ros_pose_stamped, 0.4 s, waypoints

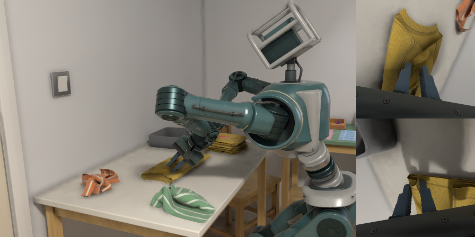R 489 -87 807, 70 0 -71, -71 0 -70, 17. L 429 159 815, 71 1 -71, 71 0 71, 18. Base. Camera -171 1264 1237, 45 -87 -19, -89 -45 -4
right_pose: {position: {x: 0.4887, y: -0.0868, z: 0.8074}, orientation: {x: -0.654, y: 0.655, z: -0.269, w: 0.268}}
right_gripper: {position: 0.0170}
left_pose: {position: {x: 0.4285, y: 0.1590, z: 0.8148}, orientation: {x: 0.651, y: 0.656, z: 0.275, w: 0.266}}
left_gripper: {position: 0.0182}
base: {forward: 0.0000, left: 0.0000, turn_left: 0.000}

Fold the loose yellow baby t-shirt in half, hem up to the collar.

right_pose: {position: {x: 0.4703, y: -0.0872, z: 0.8180}, orientation: {x: -0.658, y: 0.659, z: -0.258, w: 0.257}}
left_pose: {position: {x: 0.4081, y: 0.1587, z: 0.8270}, orientation: {x: 0.656, y: 0.659, z: 0.265, w: 0.256}}
left_gripper: {position: 0.0212}
base: {forward: -0.0001, left: 0.0000, turn_left: 0.000}
